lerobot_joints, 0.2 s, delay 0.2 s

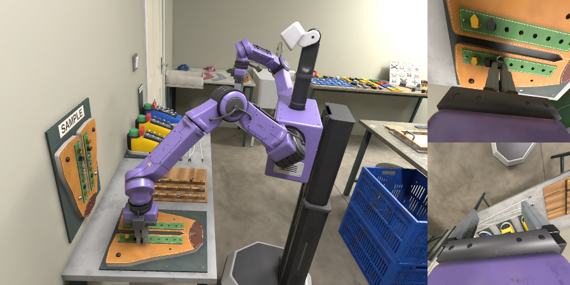R joints 155 62 68 122 3 -133 109, 325 -224 318, 0 0 -100, 0 100 0, 94. L joints 137 22 -31 87 24 -54 78, 465 541 34, 0 0 -100, -96 -28 0, 9. Torso joints 718. Base. Camera 141 1113 707, 19 -87 -45, -97 -25 8
{"right_j1.pos": 154.6, "right_j2.pos": 61.9, "right_j3.pos": 67.8, "right_j4.pos": 122.0, "right_j5.pos": 2.7, "right_j6.pos": -133.0, "right_j7.pos": 109.2, "right_grip.pos": 100, "left_j1.pos": 136.9, "left_j2.pos": 21.6, "left_j3.pos": -30.6, "left_j4.pos": 87.4, "left_j5.pos": 23.6, "left_j6.pos": -53.5, "left_j7.pos": 77.7, "left_grip.pos": 9, "t1.pos": 718.2, "forward.pos": 0.0, "left.pos": 0.0, "turn_left.pos": 0.0}

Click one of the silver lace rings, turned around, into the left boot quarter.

{"right_j1.pos": 154.4, "right_j2.pos": 61.5, "right_j3.pos": 67.8, "right_j4.pos": 121.7, "right_j5.pos": 2.5, "right_j6.pos": -132.8, "right_j7.pos": 109.1, "right_grip.pos": 100, "left_j1.pos": 135.2, "left_j2.pos": 22.3, "left_j3.pos": -29.9, "left_j4.pos": 86.5, "left_j5.pos": 23.5, "left_j6.pos": -52.6, "left_j7.pos": 77.3, "left_grip.pos": 0, "t1.pos": 718.1, "forward.pos": 0.0, "left.pos": 0.0, "turn_left.pos": 0.0}
